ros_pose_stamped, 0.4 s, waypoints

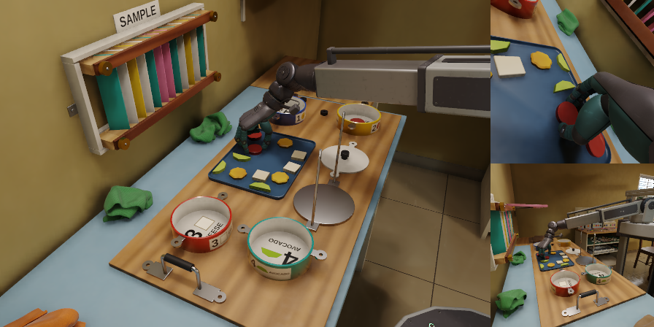R 692 -393 31, 0 0 -100, 97 26 0, 38, tips 15 17 122, 24 70 123, 7 70 123, -8 30 75, -17 31 66. Base. Camera 629 539 640, 8 -81 -58, -100 -8 -2
pose: {position: {x: 0.6918, y: -0.3931, z: 0.0305}, orientation: {x: -0.608, y: -0.794, z: 0.002, w: 0.001}}
gripper: {position: 0.0376}
thumb: {thumb_x: 0.0150, thumb_y: 0.0173, thumb_z: 0.1219}
index: {index_x: 0.0240, index_y: 0.0695, index_z: 0.1227}
middle: {middle_x: 0.0066, middle_y: 0.0702, middle_z: 0.1228}
ring: {ring_x: -0.0084, ring_y: 0.0304, ring_z: 0.0745}
little: {little_x: -0.0171, little_y: 0.0310, little_z: 0.0659}
base: {forward: 0.0000, left: 0.0000, turn_left: 0.000}

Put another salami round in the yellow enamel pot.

pose: {position: {x: 0.6914, y: -0.3932, z: 0.0330}, orientation: {x: -0.608, y: -0.794, z: 0.002, w: 0.001}}
gripper: {position: 0.0219}
thumb: {thumb_x: 0.0158, thumb_y: 0.0260, thumb_z: 0.1205}
index: {index_x: 0.0234, index_y: 0.0654, index_z: 0.1221}
middle: {middle_x: 0.0065, middle_y: 0.0665, middle_z: 0.1219}
ring: {ring_x: -0.0083, ring_y: 0.0291, ring_z: 0.0693}
little: {little_x: -0.0161, little_y: 0.0307, little_z: 0.0611}
base: {forward: 0.0002, left: 0.0000, turn_left: 0.000}
